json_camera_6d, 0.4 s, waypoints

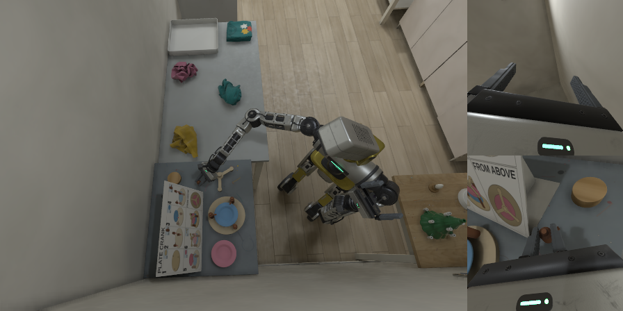R -200 155 1364, -60 67 44, -60 -74 31, 22. L 508 146 781, 32 -25 -91, 49 87 -7, 110. Base. Camera 2233, -3 -37 -93
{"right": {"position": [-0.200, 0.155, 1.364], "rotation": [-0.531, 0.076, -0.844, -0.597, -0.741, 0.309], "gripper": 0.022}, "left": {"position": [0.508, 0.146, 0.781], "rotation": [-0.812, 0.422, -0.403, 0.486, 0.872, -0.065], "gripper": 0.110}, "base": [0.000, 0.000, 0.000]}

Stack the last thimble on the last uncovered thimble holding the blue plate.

{"right": {"position": [-0.133, 0.184, 1.281], "rotation": [-0.575, 0.014, -0.818, -0.491, -0.806, 0.331], "gripper": 0.000}, "left": {"position": [0.508, 0.146, 0.781], "rotation": [-0.812, 0.422, -0.403, 0.485, 0.872, -0.065], "gripper": 0.110}, "base": [0.000, 0.000, 0.000]}
